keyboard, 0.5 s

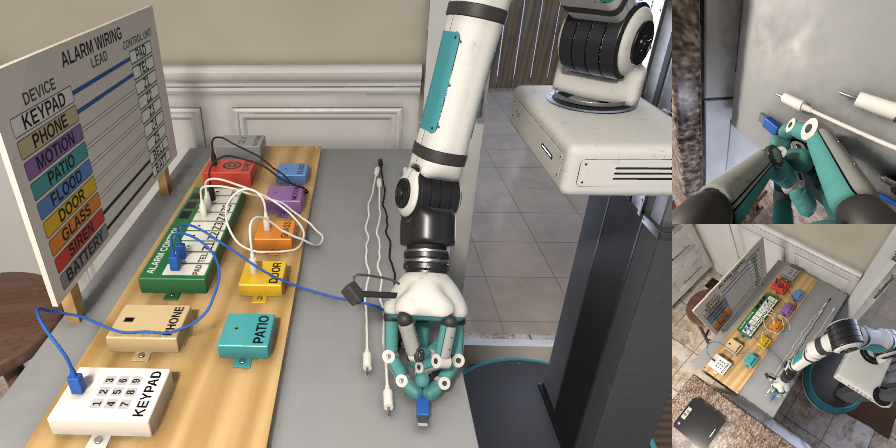R 103 523 496, -6 79 -61, 65 50 58, 16, tips 0 32 88, 6 -5 143, -4 -9 126, -6 3 143, 18 4 104. Base. Camera 1377, -1 49 87, 100 1 0

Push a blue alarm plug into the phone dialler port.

> z5 index 0 1 0 ring 0 2 0
